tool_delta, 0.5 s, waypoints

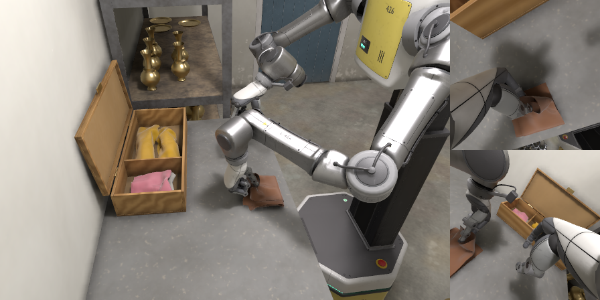R 57 588 888, -6 99 -9, -95 -9 -29, 22, tips 14 24 134, 16 77 136, 7 47 80, -11 43 72. L 83 705 725, 69 69 21, 66 -72 21, 0, tips 17 -40 135, 18 -57 136, 7 -48 69, -11 -46 61. Base. Camera 742, 0 61 79, 100 0 0

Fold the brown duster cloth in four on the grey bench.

R500500500500500500499t500500500i500500500m500500500r500500500 L499501500500500500512t499509500i498487499m500501509r500503510 B501500500
